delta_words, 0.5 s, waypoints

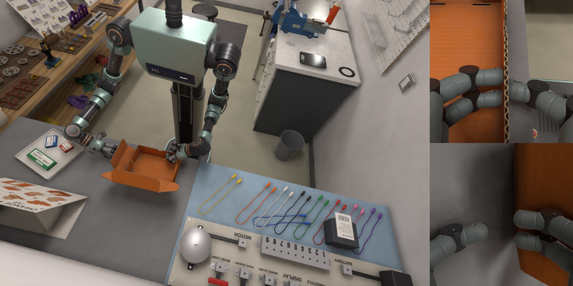R -407 1027 572, 78 60 -17, 58 -80 -13, 23, tips 0 -21 129, 12 19 130, -12 19 130. L -148 1019 593, -73 66 15, 23 3 97, 0, tips 0 10 129, 12 -5 130, -12 -5 130. Base. Camera 1914, 8 83 56, 99 -10 0

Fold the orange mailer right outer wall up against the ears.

R right 76 up 26 near 17 tipright 1 open 11t500496500i500510501m500503500 L left 1 down 1 tipaway 0t500485489i500513492m500513492 B500500500
